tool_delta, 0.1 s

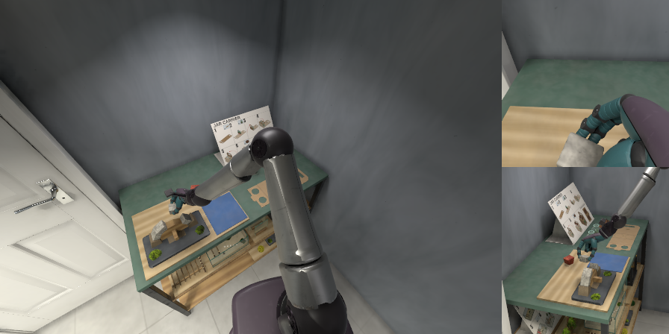R -336 696 445, -54 81 -23, -34 4 94, 35, tips 15 21 124, 23 71 125, 6 71 125, -10 42 56, -22 42 51. Camera 839, 0 71 71, 100 0 0

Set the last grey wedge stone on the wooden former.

R500469496511511484485t501515497i499493498m499493498r500499501l501500500
